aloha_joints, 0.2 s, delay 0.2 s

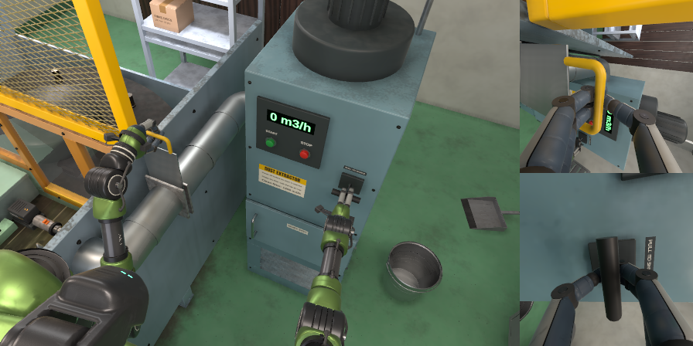R joints -8 40 42 -3 -38 5, 900 -118 1053, 99 8 -10, 10 -1 99, 0, tips 0 -4 143, 12 3 145, -12 15 146. L joints 29 14 131 -147 46 -21, 629 415 1363, 89 10 -45, 45 0 89, 0, tips 0 -4 141, 12 -7 147, -12 -6 146. Torso joints 753. Camera 32 -167 2118, 59 26 -76, 42 -91 2
[0.499, 0.252, 2.291, -2.563, 0.802, -0.369, 0.00, 0.000, -0.004, 0.141, 0.012, -0.007, 0.147, -0.012, -0.006, 0.146, -0.138, 0.702, 0.733, -0.048, -0.659, 0.089, 0.00, 0.000, -0.004, 0.143, 0.012, 0.003, 0.145, -0.012, 0.015, 0.146, 0.753]

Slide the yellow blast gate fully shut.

[0.502, 0.151, 2.252, -2.471, 0.692, -0.494, 0.00, 0.000, -0.019, 0.131, 0.012, 0.012, 0.136, -0.012, 0.012, 0.136, -0.139, 0.669, 0.798, -0.044, -0.690, 0.077, 0.00, 0.000, -0.006, 0.143, 0.012, 0.005, 0.145, -0.012, 0.018, 0.146, 0.753]
